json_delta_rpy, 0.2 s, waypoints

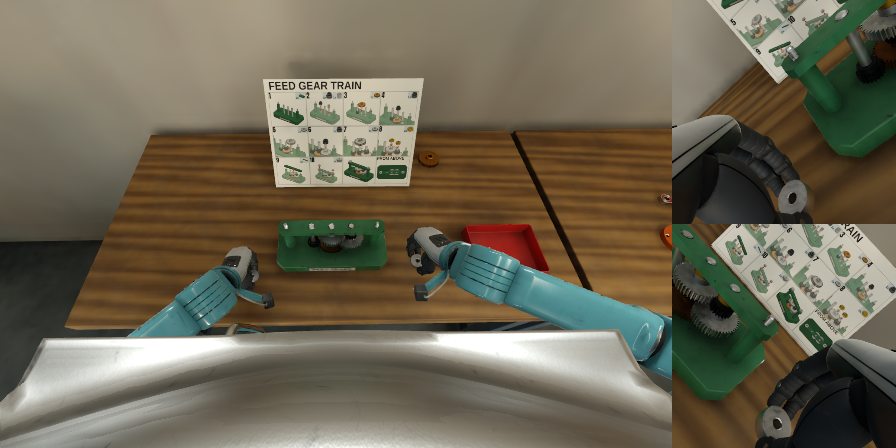R 319 -187 125, 0 1 -100, 99 15 0, 25, tips 15 26 124, 24 66 125, 7 66 125. L 307 196 72, 0 0 -100, -99 -12 0, 25, tips 15 -26 124, 23 -67 125, 7 -65 125. Base. Camera 86 -1 696, 50 -1 -87, -1 -100 0

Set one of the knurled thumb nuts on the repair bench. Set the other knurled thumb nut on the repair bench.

{"right": {"position": {"x": -10.8, "y": -0.7, "z": -56.3}, "rotation": {"roll": -0.6, "pitch": -0.1, "yaw": -9.5}, "grip": 0.10, "thumb": {"thumb_x": 1.7, "thumb_y": 15.1, "thumb_z": -3.8}, "index": {"index_x": -1.2, "index_y": -7.0, "index_z": -1.9}, "middle": {"middle_x": -0.4, "middle_y": -7.8, "middle_z": -2.8}}, "left": {"position": {"x": -5.0, "y": 0.0, "z": -37.2}, "rotation": {"roll": 0.0, "pitch": 0.1, "yaw": -1.5}, "grip": 0.10, "thumb": {"thumb_x": 0.9, "thumb_y": -14.2, "thumb_z": -3.9}, "index": {"index_x": -0.9, "index_y": 6.3, "index_z": -1.3}, "middle": {"middle_x": -0.7, "middle_y": 7.1, "middle_z": -2.5}}, "base": {"forward": -0.2, "left": 0.0, "turn_left": 0.0}}
